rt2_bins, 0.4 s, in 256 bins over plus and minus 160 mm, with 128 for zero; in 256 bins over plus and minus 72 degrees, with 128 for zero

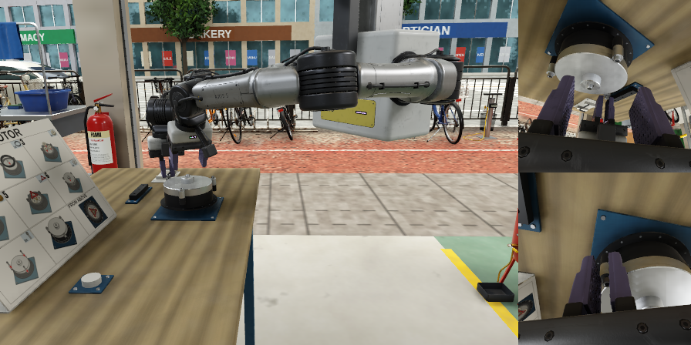R 524 -261 94, 1 1 -100, -97 23 0, 13. L 527 -90 163, -6 -39 -92, 99 -16 0, 60. Base. Camera 886 799 399, -52 -81 -27, -84 54 -1

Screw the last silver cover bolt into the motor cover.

0 139 148 128 128 128 128 221 128 128 128 128 128 128 92 128 128 128
